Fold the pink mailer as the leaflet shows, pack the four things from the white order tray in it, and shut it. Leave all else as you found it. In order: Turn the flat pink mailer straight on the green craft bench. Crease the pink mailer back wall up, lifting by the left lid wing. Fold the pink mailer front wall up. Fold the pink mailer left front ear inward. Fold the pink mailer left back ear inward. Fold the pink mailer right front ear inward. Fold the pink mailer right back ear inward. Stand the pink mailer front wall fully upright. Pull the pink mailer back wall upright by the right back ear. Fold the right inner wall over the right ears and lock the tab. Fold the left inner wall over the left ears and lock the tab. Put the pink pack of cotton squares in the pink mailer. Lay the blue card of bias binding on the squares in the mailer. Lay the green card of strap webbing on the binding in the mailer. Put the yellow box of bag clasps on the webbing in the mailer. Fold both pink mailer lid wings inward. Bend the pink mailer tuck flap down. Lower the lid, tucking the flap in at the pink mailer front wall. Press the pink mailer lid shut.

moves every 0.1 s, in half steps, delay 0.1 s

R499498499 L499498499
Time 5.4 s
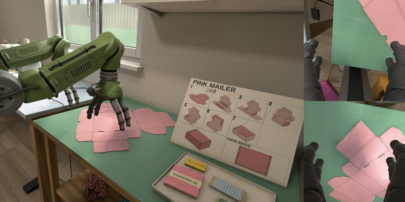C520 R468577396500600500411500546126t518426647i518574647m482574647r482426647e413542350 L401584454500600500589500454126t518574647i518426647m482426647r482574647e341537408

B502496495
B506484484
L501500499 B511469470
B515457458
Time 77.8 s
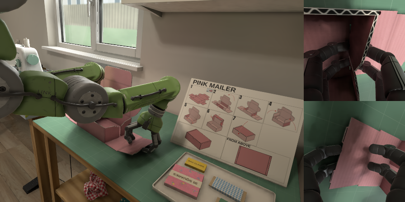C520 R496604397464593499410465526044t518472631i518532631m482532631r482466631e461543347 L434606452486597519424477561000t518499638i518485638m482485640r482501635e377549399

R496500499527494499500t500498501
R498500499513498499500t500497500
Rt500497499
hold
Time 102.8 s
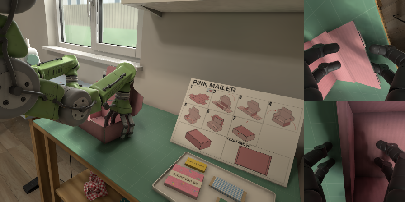C520 R473603420493599486422504563079t519452646i518548647m482548647r482452647e449550358 L408604468517593467463537585048t518532631i518468630m482468631r482531631e371548416

L516498501493470495500
L518496502490464493500i500505500m500505500
L515496503491464492500t500495500i500505500m500505500r500501500
L513496502490464490500i500505500m500505500r500501500
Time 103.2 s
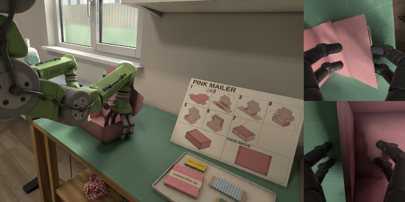C520 R473603420493599486422504563079t519452646i518548647m482548647r482452647e449550358 L412603468531589468444544570035t518526631i518475630m482474631r482532631e370548415

L512494504488466492500i500505500m500505500r500500501
Rm500516500 L509490501486472493500t500503499i500505500m500505500r500499500
L504486498486482493500i500505500m500505500r500500499
L501484498487492494500t500502500i500505500m500505500r500501500
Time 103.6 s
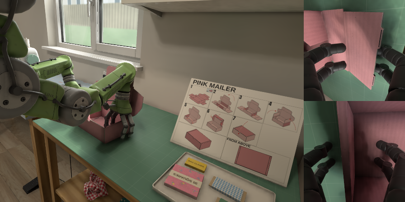C520 R473603420493599486422504563079t519452646i518548647m482548647r482452647e449550358 L414601468541585466435553555032t518528631i518480630m482479631r482531631e368547415

L500484500492498494500i500505500m500505500r500501500
L503484499i500505500m500505500
L504484498499500497500i500505500m500505500
L504484498498500499500i500505500m500505500
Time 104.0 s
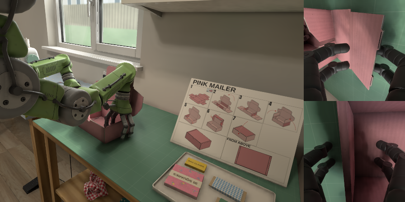C520 R473603420493599486422504563079t519452646i518548647m482548647r482452647e449550358 L414597467544582464437557552027t518529631i518486630m482485631r482532631e368545415

L506484499i500505500m500505500
L506488499i500505500m500505500
L504488498t500504501i500505500m500505500
L504488498i500505500m500505500
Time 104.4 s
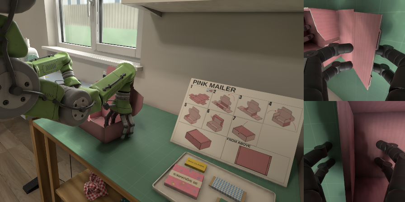C520 R473603420493599486422504563079t519452646i518548647m482548646r482452647e449550358 L415594467544582464437557552022t518530632i518492630m482491631r482532631e368543415

L505490496502500501500t500502500i500501499m500502499r500498499
L507490497502500504500t500496499i500505497m500505496r500491498
L506492499502500504500t500491497i500509493m500509493r500486495
L504492498502500504500t500491497i500510493m500510493r500486495
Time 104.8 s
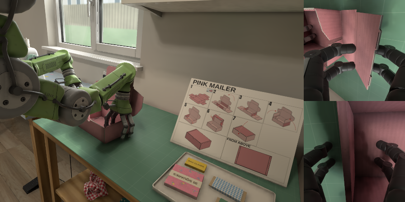C520 R473603420493599486422504563079t519452646i518548647m482548646r482452647e449550358 L416592466543583465436555553014t518528631i518498627m482498627r482526629e368542414

L504492498504500505500i500507496m500508496r500489497
L506494499505500506500t500491497i500510498m500510498r500488497
Lt500492497i500509499m500509499r500489497
L503498499t500493498r500487496
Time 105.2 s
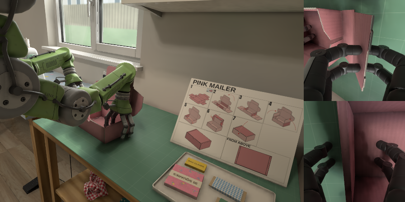C520 R473603420493599486423504563079t519452646i518548647m482548646r482452647e449550358 L417591465540586467434552554000t518521629i518505626m482505626r482521629e368542413

Li500508496m500508496
L502502501t501493496r500486494
R502502501500500500500 L502502501
hold
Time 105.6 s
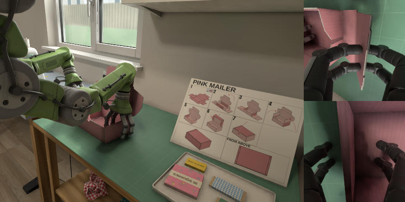C520 R473603420492599488423502563080t519452646i518548647m482554647r482452647e449551357 L417591465540586467434552554000t519521630i518505627m482505627r482520630e368542413

Rm500507499
Rm500491500 L499498497
Rm500487500
R498500496m500485500
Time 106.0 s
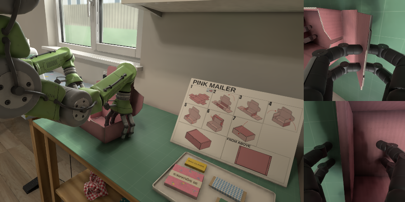C520 R474603420493599487423503563079t519453646i518548647m482555646r482452647e449551358 L417591466540585467434552554000t519521630i518505627m482505627r482520630e368542413

Rm500487500
Rm500490500 Li500508494m500508493
R497508493494500498500m500492500 L499498497502500501500
R493520485488500496500 L499496494
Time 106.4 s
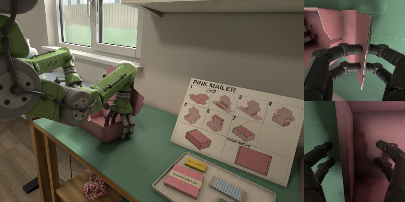C520 R473603420494599486423504563080t519452646i518548647m482547646r482452647e449550358 L417591465540586467434552554000t519521630i518505627m482505627r482520630e368542412

R491524482488500496500m500495501 L499494494503500502500
Rm500496502 L502492494504502505500
Rm500497503 L505490493504502505500
L506490495505500506500t499494497
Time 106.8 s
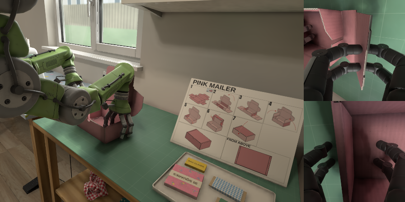C520 R473603420494599484423506563080t519452646i518548647m482546644r482452647e449550358 L417589464538587469432549555000t519521630i518505627m482505627r482520630e369541411

Rm500498504 L511484491509500508500
Rm500499504 L517476485513500514500
L525470478515500520500
Rm500500504 L534466472519500522500
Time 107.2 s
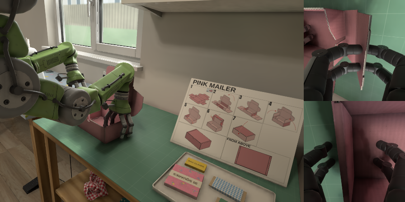C520 R473603420494599485423505563080t519452646i518548647m482545645r482452647e449550358 L420585462529593476428538558000t518520630i518505627m482505627r482520630e370540408

Rm500501504 L539468468520502524500
L540470467520502524500
Rm500502503e498500506 L540476467519502522500t501495498i500509493m500509493e520502489
L540482467516500519500
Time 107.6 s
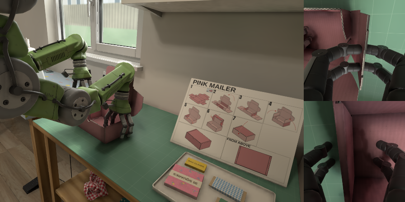C520 R473603420494599485423505563080t519452646i518548647m482546647r482452647e449550358 L428580455512599490424516563000t518520630i518505627m482505627r482520630e373538404

Rm500503503 L539486468511500515500i500510492
R496526488 L537490467509502511500m500509492
Rm500504503 L534496472
Rm500504502 L529500476
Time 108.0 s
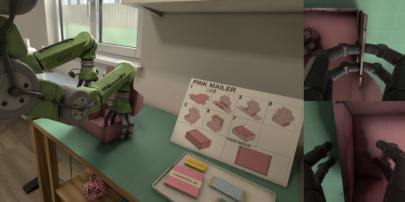C520 R473603420494599485423505563080t519452646i518548647m482546647r482452647e449550358 L436579449504600497423505563000t519520630i518505627m482505627r482520630e377538403

Rm500505502 L524504480500500500500
L520508482
Rm500506502 L515508486i501510491r501486494
Rm500507502 Lm501510491r501486494
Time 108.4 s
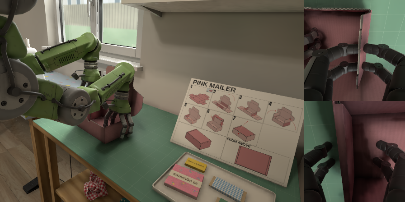C520 R473603420494599485423505563080t519452646i518548647m482545647r482452647e449550358 L439579446503600498422504563001t519521630i518504628m482504628r482522630e379538403

Rm500507501 Li501511490m501511490r501486494
Rm500508501
L503508495t500494499i501510491m501510491r501487495
Rm500509502 L503506495493502493500t500497499i500505496m500505496r500494498
L502502497487502486500t500501500i500501500m500501500r500500501
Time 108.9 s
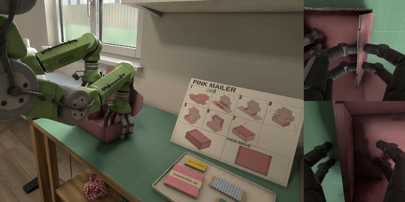C520 R473603419494599485423505564080t519452646i518548647m482546646r482452647e449550358 L440580446505600497423505563002t519522630i518503629m482504629r482522629e378538403

L501500498485500483500t500501500i500499500m500499500r500501500
Rm500509502 L500498500484500481500t500501500i500499499m500498499r500501500
L492496504480500479500t500502500i500498499m500498499r500502500
L481492514478500475500t500504500i500497499m500497499r500503500
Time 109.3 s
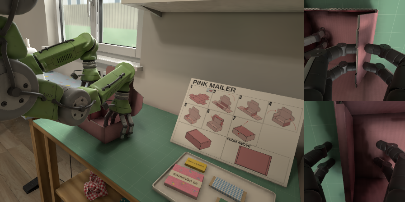C520 R473603419494599485423505564080t519452646i518548647m482547646r482452647e449550357 L440579446517597486425522562007t519524630i518501629m482501629r482525630e376538403

Rm500509501 L471490524476500471500t500507500i500483501m500484501r500510503
Rm500510501 L464492531474500470500t500510501i500476501m500476501r500515510
L460496533476500471500t500509506i500475502m500475502r500521516
L456502535476500471500i500481501m500480501r500510511
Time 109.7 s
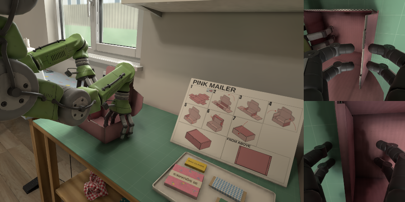C520 R473603419494599485423505564080t519452646i518548647m482548646r482452647e449550357 L434577450535589471431545556034t519533631i518484630m482484630r482537637e371537406

L448502544480500476500t499502504r500500502
L435496555485500483500t499500502i500494500r500493496
L426500561492500490500t500499500r500494494
Rm500510502 L425514560495500494500r500495494
